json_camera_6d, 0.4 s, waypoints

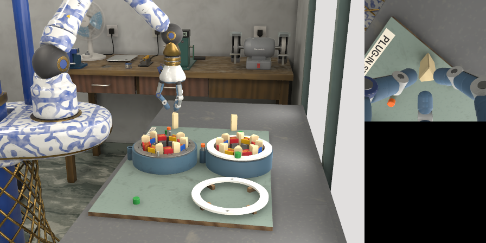R -33 -57 1565, 1 95 31, 100 -1 1, 23, tips 0 -19 146, 17 10 146, -17 10 146. Base. Camera 528, -1 -95 -31
{"arm": {"position": [-0.033, -0.057, 1.565], "rotation": [-0.018, -0.305, 0.952, 1.000, -0.013, 0.015], "gripper": 0.023, "thumb": [0.000, -0.019, 0.146], "index": [0.017, 0.010, 0.146], "middle": [-0.017, 0.010, 0.146]}, "base": [0.000, 0.000, 0.000]}

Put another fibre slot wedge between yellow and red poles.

{"arm": {"position": [-0.027, -0.034, 1.569], "rotation": [-0.026, -0.309, 0.951, 1.000, -0.018, 0.021], "gripper": 0.022, "thumb": [0.000, -0.019, 0.146], "index": [0.017, 0.010, 0.146], "middle": [-0.017, 0.010, 0.146]}, "base": [0.000, 0.000, 0.000]}
